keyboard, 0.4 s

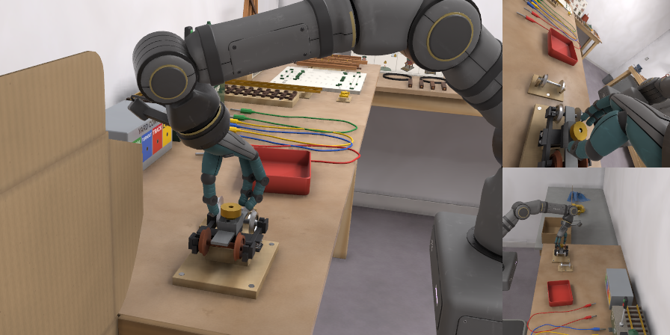R -13 311 725, 0 100 0, 79 0 62, 37, tips 13 14 104, 18 64 105, 3 65 105. Base. Camera 404, 2 34 94, 100 -5 0

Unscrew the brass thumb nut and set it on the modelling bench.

> d1 f4
